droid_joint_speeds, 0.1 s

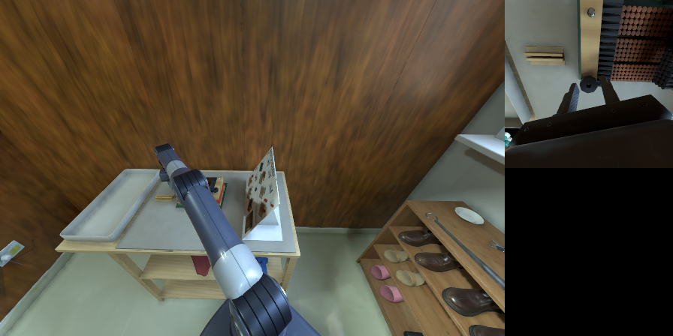R joints 10 77 15 0 88 -159, 735 -114 931, 0 0 -100, -50 -87 0, 42. Torso joints 527. Base. Camera 1 90 1566, 54 -58 -61, -73 -68 0

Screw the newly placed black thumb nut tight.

[-0.01, -0.03, 0.06, -0.03, -0.06, -0.02, 0.62, 0.000, 0.000, 0.000, 0.00]
